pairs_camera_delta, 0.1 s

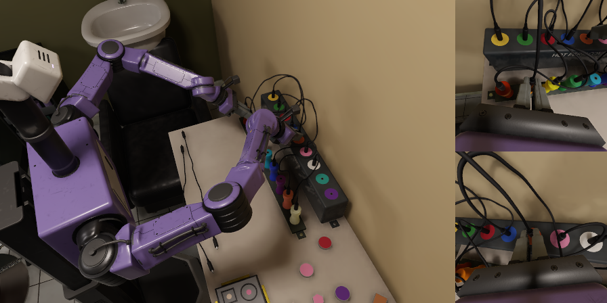R 236 -57 1145, 65 11 75, 53 64 -56, 11. L 76 -144 1267, 77 38 50, 3 77 -63, 10. Base. Camera 1006, -10 -63 -77

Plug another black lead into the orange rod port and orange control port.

R: position x=+8 y=+17 z=+27 rotation rx=-1.9 ry=-2.3 rz=+2.1 grip=-11 | L: position x=+7 y=+16 z=+27 rotation rx=-0.5 ry=-2.7 rz=+2.3 grip=-9 | base forward=+0 left=+0 turn_left=+0.0
